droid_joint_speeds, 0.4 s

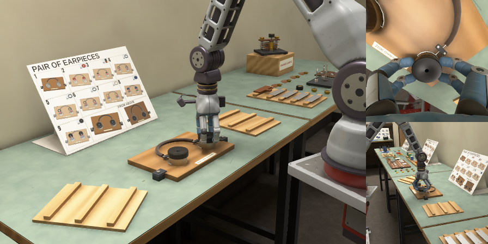R joints 77 34 121 0 25 40, 378 -451 861, 0 0 -100, -45 -89 0, 44, tips 19 -31 133, 18 30 132, -18 29 132, -18 -30 132. Torso joints 428. Camera 1047 502 1336, -49 -80 -34, -85 53 -2

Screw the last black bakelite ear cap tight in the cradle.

[0.00, 0.00, 0.00, -0.01, 0.01, 2.09, 0.76, 0.000, 0.000, 0.000, 0.000, 0.000, 0.000, 0.000, 0.000, 0.000, 0.000, 0.000, 0.000, 0.000]
